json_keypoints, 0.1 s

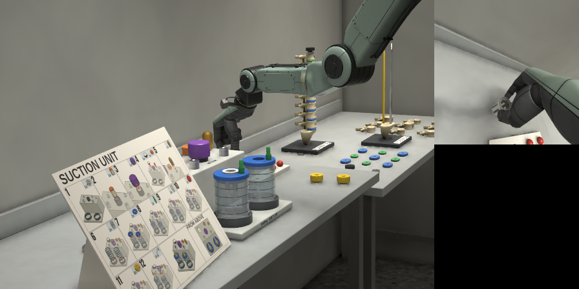R 690 -366 80, 0 0 -100, 80 -60 0, 17, tips 20 31 148, 20 83 150, 8 52 83, -14 49 74. Base. Camera -27 1564 568, 35 -91 -22, -93 -35 -4
{"arm": {"points": [689.4, -366.5, 200.5, 674.8, -354.7, 80.5, 704.7, -377.2, 80.5], "thumb": [19.6, 31.0, 148.4], "index": [19.8, 83.1, 149.7], "middle": [8.4, 52.0, 83.1], "ring": [-13.7, 48.5, 74.3]}, "base": [0.0, 0.0, 0.000]}

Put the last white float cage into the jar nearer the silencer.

{"arm": {"points": [684.5, -359.6, 243.3, 676.3, -351.8, 123.3, 693.5, -366.2, 123.3], "thumb": [20.5, 40.6, 146.5], "index": [21.0, 73.6, 147.9], "middle": [8.4, 52.0, 79.1], "ring": [-13.7, 49.5, 71.3]}, "base": [0.1, 0.0, -0.001]}
